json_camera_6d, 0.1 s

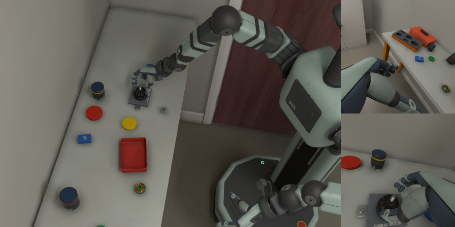R -116 -104 1639, -36 77 53, -74 -58 34, 51, tips 13 7 104, 20 71 105, 5 71 105, -8 34 55. L 161 284 1240, -69 -15 70, 40 -89 21, 81, tips 13 10 103, 18 -89 104, 3 -89 105, -11 -90 102. Base. Camera 2233, 6 -56 -83
{"right": {"position": [-0.116, -0.104, 1.639], "rotation": [-0.571, 0.263, -0.778, -0.737, -0.582, 0.344], "gripper": 0.051, "thumb": [0.013, 0.007, 0.104], "index": [0.020, 0.071, 0.105], "middle": [0.005, 0.071, 0.105], "ring": [-0.008, 0.034, 0.055]}, "left": {"position": [0.161, 0.284, 1.240], "rotation": [-0.595, -0.433, -0.677, 0.404, -0.890, 0.214], "gripper": 0.081, "thumb": [0.013, 0.010, 0.103], "index": [0.018, -0.089, 0.104], "middle": [0.003, -0.089, 0.105], "ring": [-0.011, -0.090, 0.102]}, "base": [0.000, 0.000, 0.000]}

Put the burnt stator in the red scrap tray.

{"right": {"position": [-0.116, -0.095, 1.654], "rotation": [-0.571, 0.263, -0.778, -0.736, -0.583, 0.344], "gripper": 0.042, "thumb": [0.013, 0.012, 0.104], "index": [0.020, 0.066, 0.105], "middle": [0.005, 0.066, 0.105], "ring": [-0.008, 0.034, 0.056]}, "left": {"position": [0.161, 0.284, 1.240], "rotation": [-0.596, -0.432, -0.677, 0.404, -0.890, 0.213], "gripper": 0.081, "thumb": [0.013, 0.010, 0.103], "index": [0.018, -0.089, 0.104], "middle": [0.003, -0.089, 0.105], "ring": [-0.011, -0.090, 0.102]}, "base": [0.000, 0.000, 0.000]}
